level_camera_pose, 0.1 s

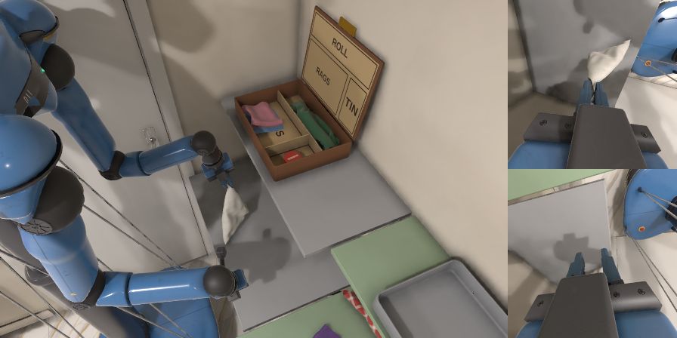R -111 1047 431, 11 94 32, -93 22 -31, 34. L -143 946 760, 21 97 8, -91 22 -35, 10. Base. Camera 1196, -4 75 65, 100 5 0
R472762358511594532407522469034 L464736440521597508409522465010 B500500500

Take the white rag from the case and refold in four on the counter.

R473763362504590543406518470034 L464736440521597509409522465005
